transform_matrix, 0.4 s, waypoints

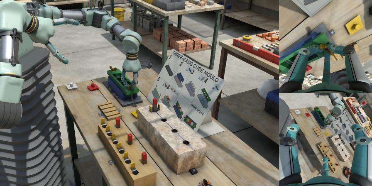R 359 -69 466, 19 79 -58, 97 -23 2, 142, tips 0 -82 147, 71 41 147, -71 41 147. L 511 323 105, -1 -2 -100, 62 -78 1, 13, tips 0 15 146, 7 -11 145, -16 -2 145. Base. Camera 882 -1011 831, -21 85 -49, 97 24 0
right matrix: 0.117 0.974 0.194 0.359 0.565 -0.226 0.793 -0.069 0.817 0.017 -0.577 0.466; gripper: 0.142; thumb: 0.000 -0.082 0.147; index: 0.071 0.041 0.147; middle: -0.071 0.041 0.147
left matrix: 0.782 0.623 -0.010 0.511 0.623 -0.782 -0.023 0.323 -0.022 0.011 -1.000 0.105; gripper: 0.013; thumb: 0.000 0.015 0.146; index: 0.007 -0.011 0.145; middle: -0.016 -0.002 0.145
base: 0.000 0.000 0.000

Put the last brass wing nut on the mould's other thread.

right matrix: 0.116 0.974 0.195 0.358 0.565 -0.226 0.794 -0.068 0.817 0.018 -0.577 0.466
left matrix: 0.991 -0.132 -0.026 0.513 -0.132 -0.991 -0.009 0.321 -0.025 0.012 -1.000 0.105; gripper: 0.000; thumb: -0.001 -0.005 0.134; index: -0.008 0.009 0.131; middle: 0.014 0.008 0.125
